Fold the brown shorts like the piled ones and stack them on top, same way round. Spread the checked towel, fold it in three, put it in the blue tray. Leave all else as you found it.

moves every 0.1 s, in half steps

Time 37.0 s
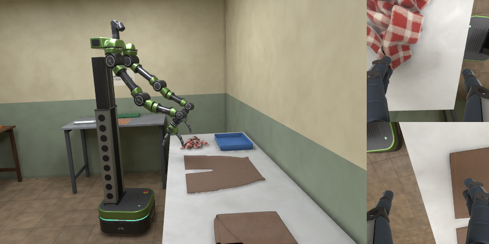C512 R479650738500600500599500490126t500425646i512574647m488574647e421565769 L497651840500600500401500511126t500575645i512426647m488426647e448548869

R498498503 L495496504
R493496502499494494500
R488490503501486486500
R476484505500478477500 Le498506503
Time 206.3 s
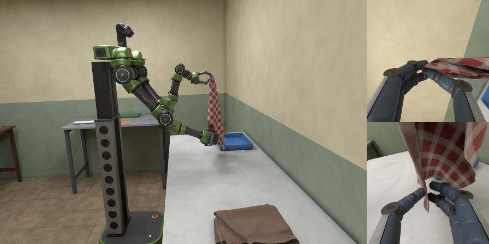C512 R549647736532536588594501465003t500487646i512511647m488503647e471587678 L554528745600500502500600500000t500503640i512493644m488495644e465589760

Rt500513494i500490496m500492495
Rt500523488i500482492m500485491
Rt500526484i500479489m500480488
Ri500483491
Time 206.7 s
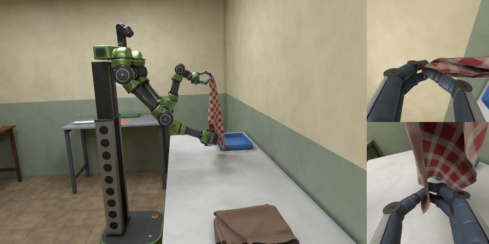C512 R549647736532536588594501465000t500493643i512504644m488502645e471587678 L554528745600500502500600500000t500503640i512493644m488495644e465589760

Rt500523486i500484492m500481489
hold
hold
Rt500522487
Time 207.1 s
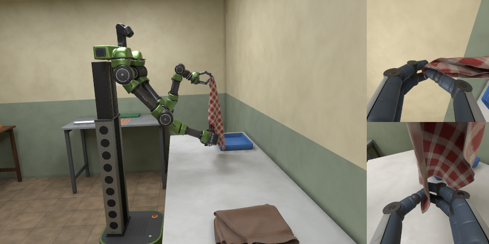C512 R549647736532536588594501465000t500493643i512504644m488502645e471587678 L554528745600500502500600500000t500503640i512493644m488495644e465589760

hold
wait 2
R500496497498500496500
R503494492496500495500
R507492488495498494500
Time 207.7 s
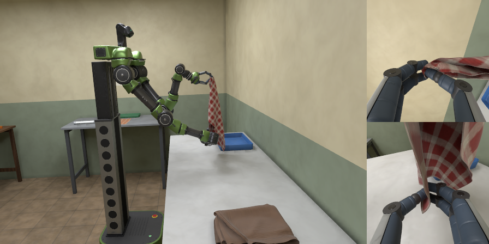C512 R550646735533536587594498466000t500493643i512504644m488502645e470587678 L554528745600500502500600500000t500503640i512493644m488495644e465589760

R508492486494498495500
R511490486492500494500
R512490484490500493500
R513488480490500490500 L499498502
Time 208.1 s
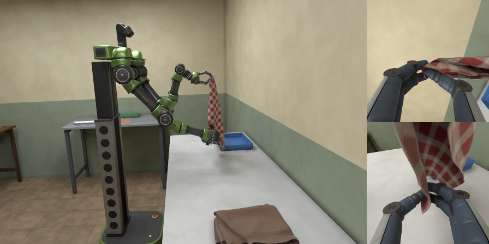C512 R552645733533539586594494466000t500493643i512504644m488502645e471587677 L554528745600500502500600500000t500503640i512493644m488495644e465589760

R514486478490500490500 L499498502497500500500
R517486475490500490500 L500500500
R518484473488500489500 L500500500
R519484472487500490500 L502500501499500502500
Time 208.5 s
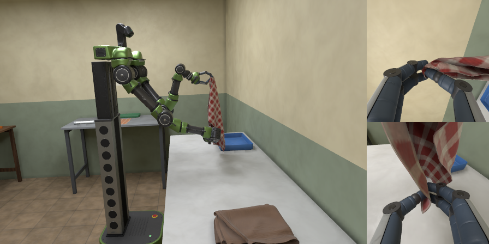C512 R555643728536542584593486467000t500494643i512504644m488502645e470587676 L555528745600500502500600499000t500503640i512493644m488495644e466588760

R519484472486502489500 L502500501
R520484470486502489500 L502500501497500500500
R521482466485502486500 L503502500494498501500
R521480463485502486500 L504502501
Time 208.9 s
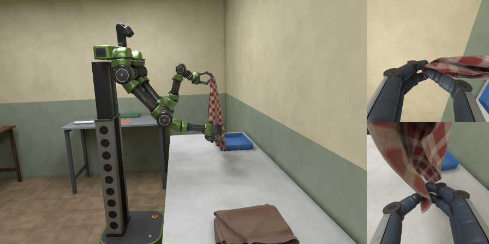C512 R560640722540547579592475468000t500494643i512504644m488502645e470587675 L556529745600501503499600497000t500503640i512493644m488495644e466588760

R522478461484502488500 L506502499494498501500
R523478460484502488500 L507504500496500502500
R524476458484504488500 L509504502493500502500
R524476455482504487500 L509506502492498504500
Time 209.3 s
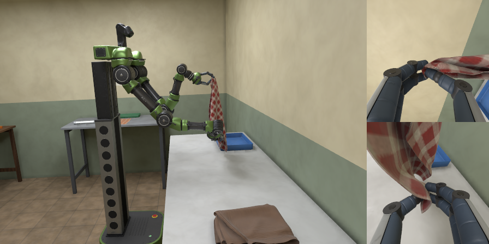C512 R565637714545551574589466470000t500494643i512504644m488502645e470587673 L557530745600503503497600494000t500503640i512493644m488495644e467588761

R522474454482504487500 L510506500492498504500
R522472454481504485500 L512506501492498504500
R523472453482506487500 L513508502490498503500
R523470450482506487500 L514510501489498504500
